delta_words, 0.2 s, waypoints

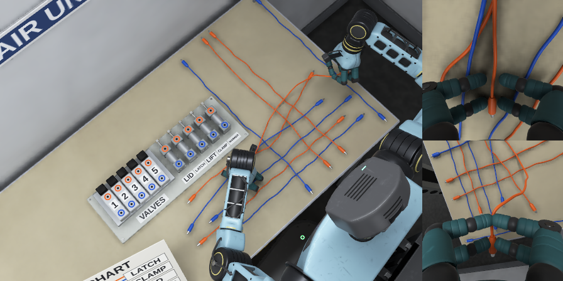R 321 1513 725, -17 95 -26, -40 17 90, 0, tips 19 -6 108, 19 6 108, -19 10 107, -19 -10 108. L 27 1711 455, 1 100 2, 89 0 -45, 13, tips 19 15 109, 19 -15 109, -19 -14 108, -19 14 108. Base. Camera 1703, -4 94 33, 100 4 0

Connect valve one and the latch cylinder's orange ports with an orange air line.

R left 1 away 1 tipaway 0t500511490i500483483m500484485r500518483 L left 2 down 5 away 1 tipaway 0 open 1t500500500i500500500m500499501r500500501 B500500500
